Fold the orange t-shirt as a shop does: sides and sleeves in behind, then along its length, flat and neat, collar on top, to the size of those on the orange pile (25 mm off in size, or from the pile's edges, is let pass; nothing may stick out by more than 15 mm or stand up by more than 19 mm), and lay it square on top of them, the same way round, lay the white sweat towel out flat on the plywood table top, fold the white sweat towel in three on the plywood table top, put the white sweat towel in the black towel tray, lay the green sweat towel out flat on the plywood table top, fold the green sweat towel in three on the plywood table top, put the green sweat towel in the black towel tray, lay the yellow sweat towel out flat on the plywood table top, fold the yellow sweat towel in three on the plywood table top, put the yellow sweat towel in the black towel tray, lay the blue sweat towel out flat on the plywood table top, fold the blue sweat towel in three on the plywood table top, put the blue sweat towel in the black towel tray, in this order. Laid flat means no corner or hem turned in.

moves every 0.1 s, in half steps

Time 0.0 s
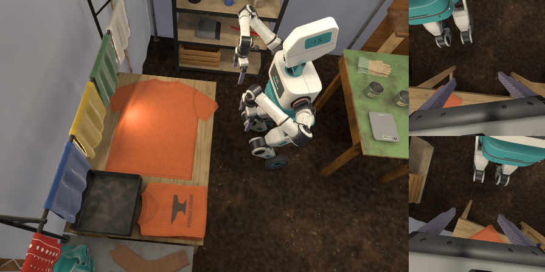C563 R569835527500600500519500402128e578781600 L574835445500600500519500402128e628780394

hold
B500500502
B500500507
B500500515
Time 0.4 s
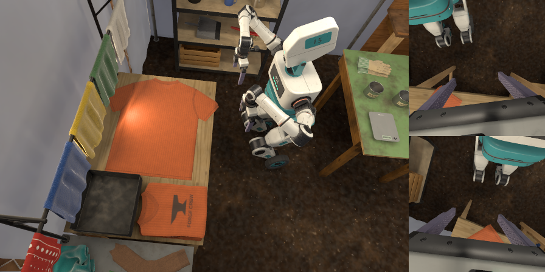C563 R568835526500600500520500402128e577781599 L575835444500600500520500402128e629780394

B500500523
B500500531
B500500538
R499500498 L501500497 B500500544
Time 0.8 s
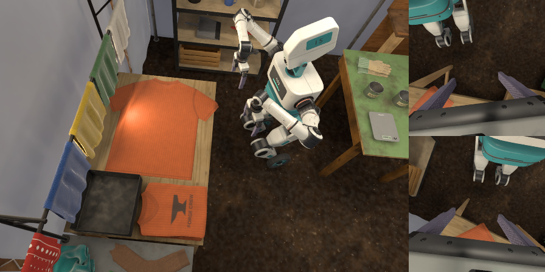C563 R568835516500600500530500404128e570781592 L583835435500600500530500405128e640780391

B500500550
B500500556
B500500562
B500500567
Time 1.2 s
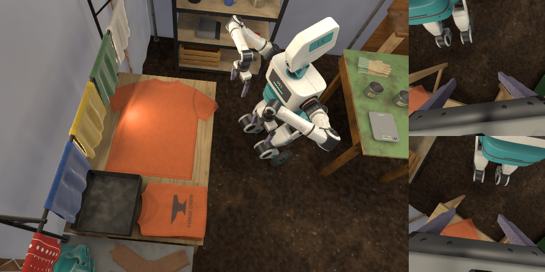C563 R569835500500600500546500411128e558781575 L598835423500600500546500411128e661780389

B500500571
R502500499 B500500575
B500500578
L502500499 B500500580
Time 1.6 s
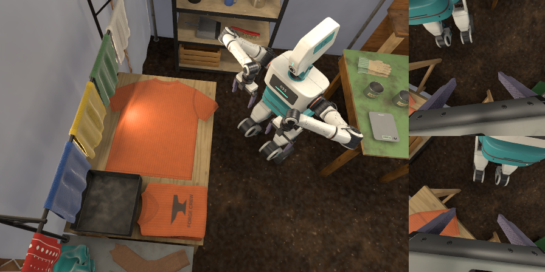C563 R574835479500600500565500424128e547781550 L620835411500600500565500424128e689780393

B500500582
B500500583
B500500584
B500500583
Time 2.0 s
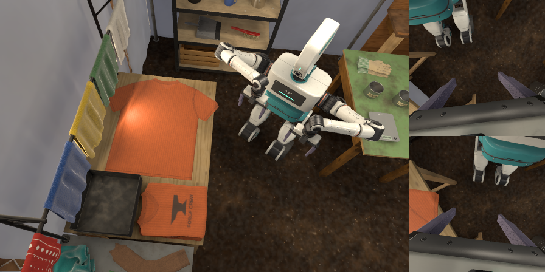C563 R586835458500600500582500443128e541781521 L647835404500600500582500443128e718780403

B500500582
B500500580
B500500578
B500500574
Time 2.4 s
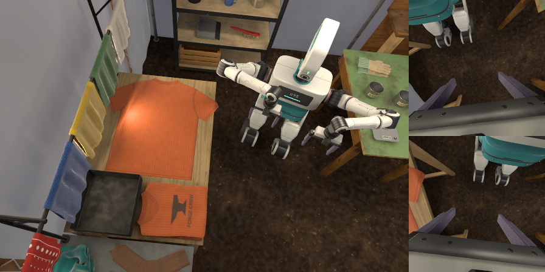C563 R601835442500600500593500464128e543781491 L674835404500600500593500464128e743780421

B500500571
B500500566
B500500561
L498500501 B500500556
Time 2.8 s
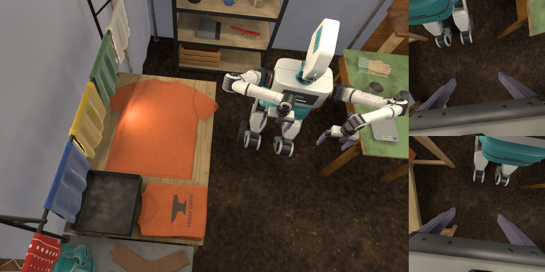C563 R616835432500600500599500483128e550781468 L695835408500600500599500483128e760780439

B500500550
B500500543
B500500536
R498500501 B500500530
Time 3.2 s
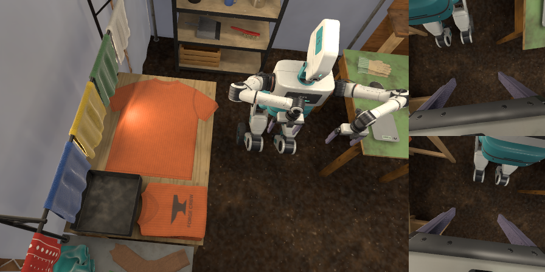C563 R627835427500600500600500496128e557781453 L708835414500600500600500496128e769780453

B500500522
B500500515
L497500499
B503500502
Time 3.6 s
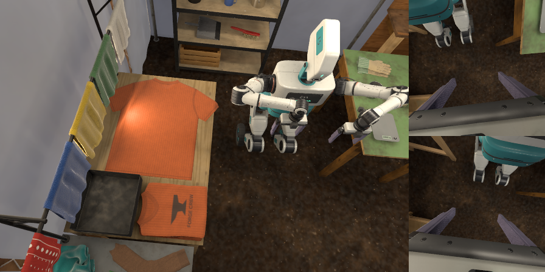C563 R630835425500600500600500499128e560781448 L711835415500600500600500499128e772780459

R497500499 B511500499
B522500499
B533500500
B542500500
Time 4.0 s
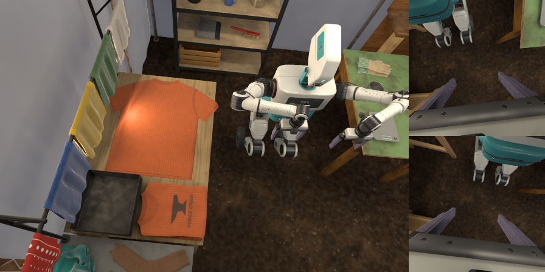C563 R630835415500600500600500499128e559781440 L711835405500600500600500499128e772780450

B550500499
B557500499
B562500499
B565500499
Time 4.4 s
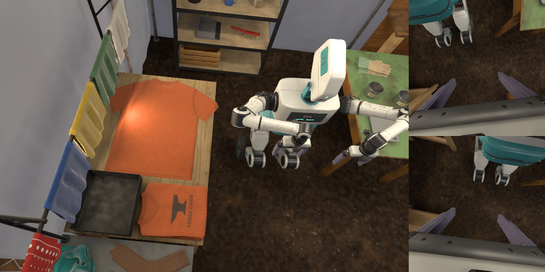C563 R629835389500600500600500499128e559781416 L711835379500600500600500499128e771780426

B567500499
B567500499
B566500499
B563500499
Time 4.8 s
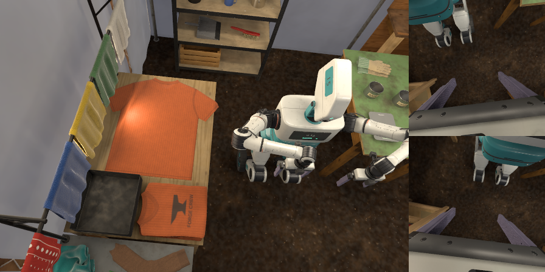C563 R628835360500600500600500499128e558781387 L710835350500600500600500499128e771780396

B559500499
B552500499
B545500500
B536500500
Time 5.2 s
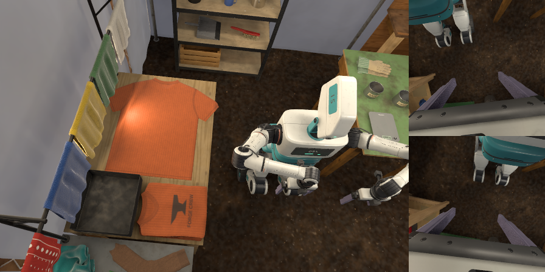C563 R628835338500600500600500498128e558781364 L710835328500600500600500499128e770780372

B527500500
B517500499
hold
B500500497
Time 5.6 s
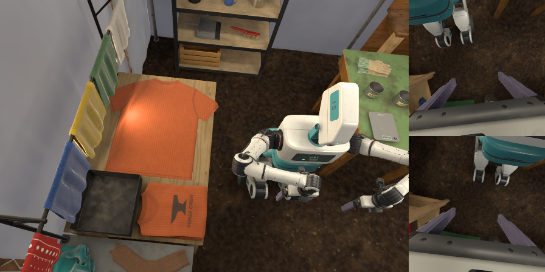C563 R628835332500600500600500498128e558781356 L709835321500600500600500498128e770780364

B499500491
B500500484
B501500477
B501500471
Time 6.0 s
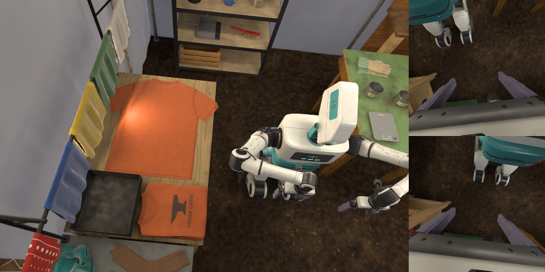C563 R623835334500600500600500493128e555781361 L704835319500600500600500493128e768780359

B500500465
L497500499 B500500459
B500500454
R498500501 B500500448
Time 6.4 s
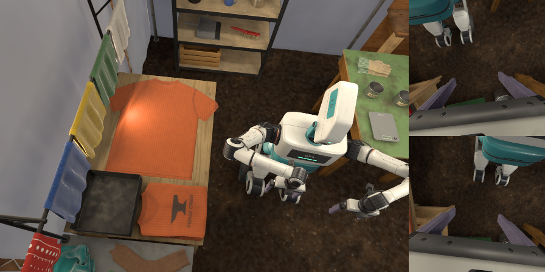C563 R612835340500600500598500480128e549781374 L690835314500600500598500480128e759780347

B500500443
B500500438
B500500434
B500500430
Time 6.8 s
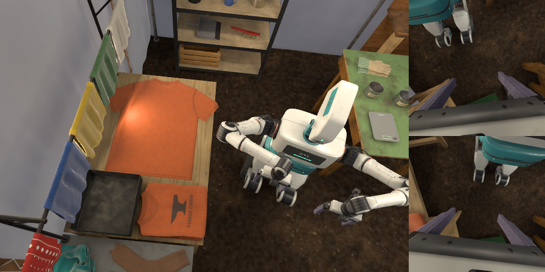C563 R598835351500600500592500462128e542781395 L669835310500600500592500462128e744780329

B500500427
B500500423
B500500421
L498500501 B500500419
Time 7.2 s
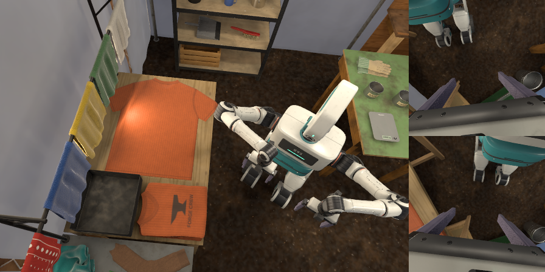C563 R583835367500600500581500441128e539781423 L643835311500600500581500441128e721780312

B500500417
B500500416
B500500415
B500500415
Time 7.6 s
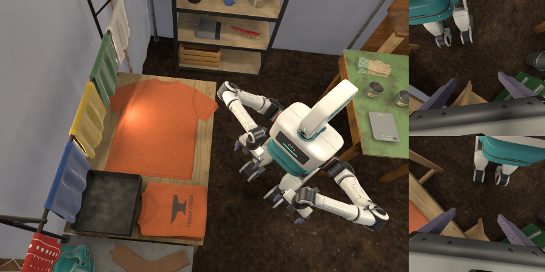C563 R572835388500600500563500422128e544781453 L616835319500600500563500422128e691780301

B500500416
B500500417
B500500419
B500500421
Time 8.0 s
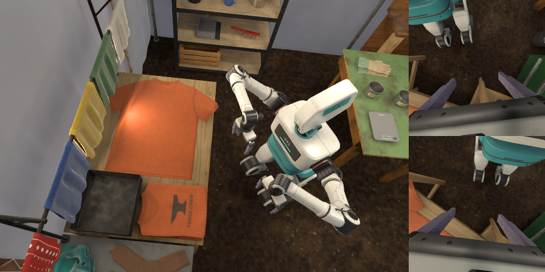C563 R567835411500600500542500409128e556781481 L592835333500600500542500409128e660780296

B500500423
B500500426
B500500430
B500500434
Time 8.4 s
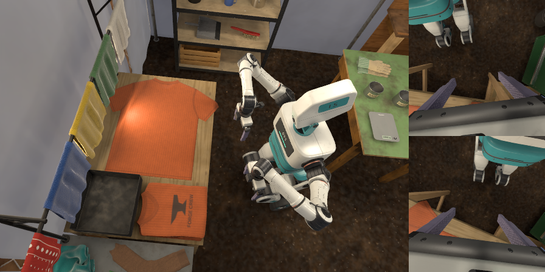C563 R567835432500600500521500402128e573781503 L575835350500600500521500402128e633780299

B500500438
B500500442
B500500447
L501500497 B500500453
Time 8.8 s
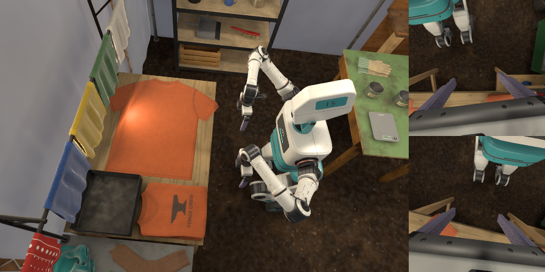C563 R571835447500600500504500400128e589781517 L564835366500600500504500400128e612780306

B500500459
B500500465
B500500471
B500500477
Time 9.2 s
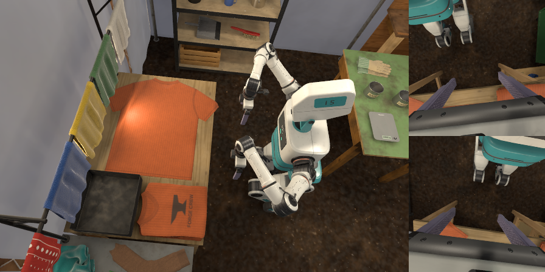C563 R574835456500600500494500400128e600781525 L559835375500600500494500400128e600780312

R499500498 B500500483
L501500497 B500500490
hold
hold
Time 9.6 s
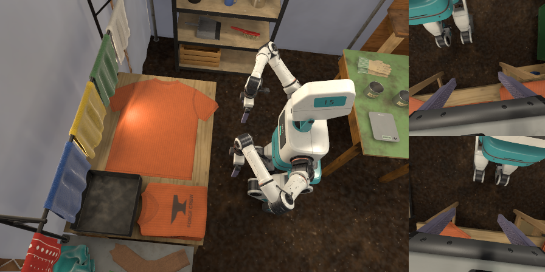C563 R575835458500600500491500400128e603781526 L558835377500600500491500400128e596780314

hold
hold
R498504505499506503500 L494504500501500502497
R494508511495512504496 L485506500500500504494
R493508514494514507500 L480508499500500504500
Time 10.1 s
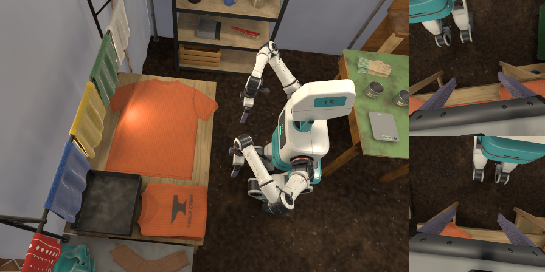C563 R574836459498600499487498401128e604782528 L557836377498600500491500400128e596780314

R493510516494516507493 L478510500500500506500
R492510516494516507500 L478512500500500506496
R490510517494518507497 L477512501500500506491
R490512519495520509500 L475510502500500506500
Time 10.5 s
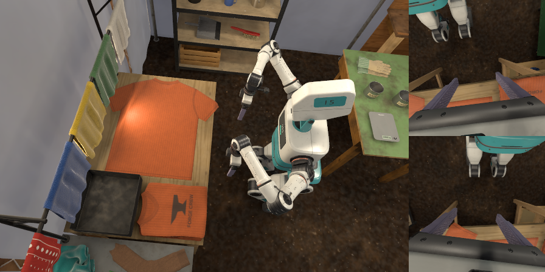C563 R572838463493600495475493403118e608785533 L552838377494600500491500400113e595781314

R490512519493520509496 L474510500501500508495
R489512522493520509500 L471512499501500508500
R489514522491522510497 L470514499501500508495
R487516522491524510500 L470514499501500508500
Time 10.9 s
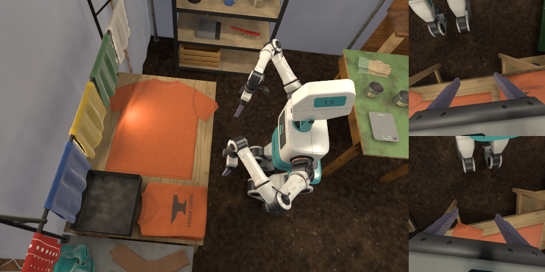C563 R570841467484598491461485409111e613788540 L546841377489599501491500400103e594783314

R488516524491524510496 L470514499499500509495e498500501
R488514524491524510500 L468514500500498511500
R488516524491526510496 L466514501502498510494
R486516525491526510500e532514521 L466516501502500510500
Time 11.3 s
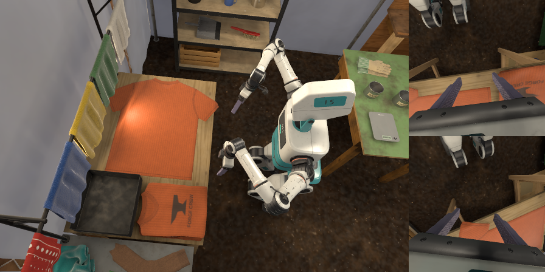C563 R567844472475596488446475420103e619793546 L539844377482598501492500400092e593784314

R487516527491526510496e532518521 L465516499502500510494
R487516527492526512500e531522522 L468516500499500509500
R486518525491528510496 L465516499499500509494
R487516527491528510500 L463516500500500511500
